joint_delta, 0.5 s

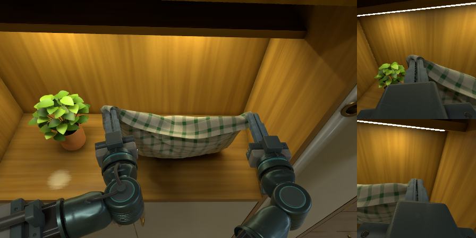R joints 5 83 90 79 -52 -83, 786 -54 1321, 69 71 -16, 72 -69 0, 2. L joints -25 3 8 -81 -86 90, 538 199 1323, 49 86 -15, 87 -49 0, 3. Torso joints 869. Camera 350 -182 1803, 48 42 -77, 69 -72 4

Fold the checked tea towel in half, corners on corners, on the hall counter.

R529491491781465333498 L458502502276412495497
